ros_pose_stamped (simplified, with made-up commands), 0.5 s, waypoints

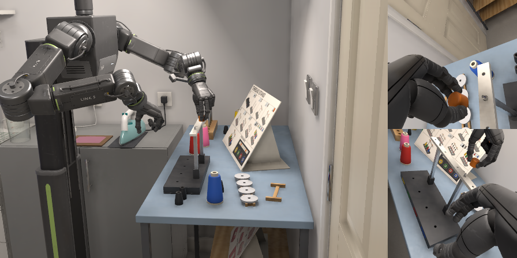R 331 -273 1094, -21 26 -94, 77 64 0, 40, tips 12 13 105, 20 65 106, 5 66 105, -8 34 55, -18 33 50. L 489 -133 1102, 3 2 -100, -49 87 0, 15, tips 13 -25 104, 20 -53 105, 6 -53 105, -9 -36 47, -18 -35 43. Base. Camera 671 -1607 1449, -14 96 -25, 99 13 -3
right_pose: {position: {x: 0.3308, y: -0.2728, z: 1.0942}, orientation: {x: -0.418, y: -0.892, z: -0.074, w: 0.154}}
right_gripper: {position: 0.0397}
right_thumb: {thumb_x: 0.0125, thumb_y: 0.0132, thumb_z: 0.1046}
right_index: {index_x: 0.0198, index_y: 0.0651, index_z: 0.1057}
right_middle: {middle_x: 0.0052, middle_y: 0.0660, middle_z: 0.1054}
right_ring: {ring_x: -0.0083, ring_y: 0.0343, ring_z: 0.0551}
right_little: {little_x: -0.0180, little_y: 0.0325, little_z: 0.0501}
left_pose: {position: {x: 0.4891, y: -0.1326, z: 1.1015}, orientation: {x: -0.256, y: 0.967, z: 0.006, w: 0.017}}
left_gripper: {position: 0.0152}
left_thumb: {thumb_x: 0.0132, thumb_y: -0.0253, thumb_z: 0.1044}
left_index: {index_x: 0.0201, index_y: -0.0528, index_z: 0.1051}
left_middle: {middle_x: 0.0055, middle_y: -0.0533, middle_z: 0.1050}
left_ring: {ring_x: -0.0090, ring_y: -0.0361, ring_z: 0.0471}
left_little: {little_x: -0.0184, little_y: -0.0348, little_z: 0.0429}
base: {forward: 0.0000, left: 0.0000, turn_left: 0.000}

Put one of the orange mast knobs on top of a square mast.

right_pose: {position: {x: 0.3309, y: -0.2729, z: 1.0941}, orientation: {x: -0.418, y: -0.892, z: -0.074, w: 0.154}}
right_gripper: {position: 0.0400}
right_thumb: {thumb_x: 0.0125, thumb_y: 0.0130, thumb_z: 0.1045}
right_index: {index_x: 0.0198, index_y: 0.0652, index_z: 0.1057}
right_middle: {middle_x: 0.0051, middle_y: 0.0661, middle_z: 0.1054}
right_ring: {ring_x: -0.0084, ring_y: 0.0344, ring_z: 0.0544}
right_little: {little_x: -0.0178, little_y: 0.0325, little_z: 0.0501}
left_pose: {position: {x: 0.4819, y: -0.1361, z: 1.0978}, orientation: {x: -0.256, y: 0.967, z: 0.005, w: 0.016}}
left_gripper: {position: 0.0004}
left_thumb: {thumb_x: 0.0139, thumb_y: -0.0333, thumb_z: 0.1024}
left_index: {index_x: 0.0192, index_y: -0.0496, index_z: 0.1042}
left_middle: {middle_x: 0.0053, middle_y: -0.0494, middle_z: 0.1040}
left_ring: {ring_x: -0.0087, ring_y: -0.0358, ring_z: 0.0473}
left_little: {little_x: -0.0180, little_y: -0.0343, little_z: 0.0433}
base: {forward: -0.0002, left: -0.0001, turn_left: 0.000}
